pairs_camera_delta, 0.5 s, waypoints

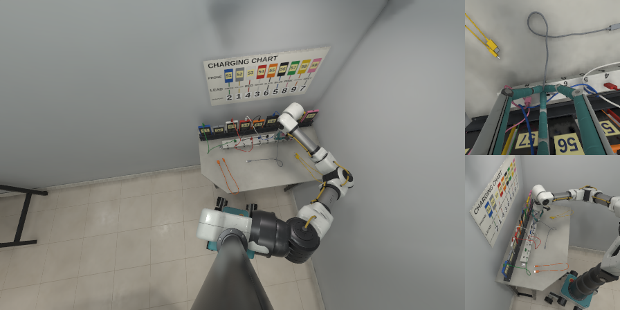R 298 -109 1117, 1 33 94, -84 -51 19, 0, tips 0 -4 201, 6 5 200, -6 5 200. Base. Camera 1078, 0 -36 -93

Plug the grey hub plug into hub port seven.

position x=-2 y=-18 z=-2 rotation rx=+0.1 ry=+0.0 rz=+0.0 grip=+13 thumb thumb_x=+0 thumb_y=+16 thumb_z=-7 index index_x=-16 index_y=-12 index_z=-8 middle middle_x=+17 middle_y=-12 middle_z=-8 | base forward=+0 left=+0 turn_left=+0.0
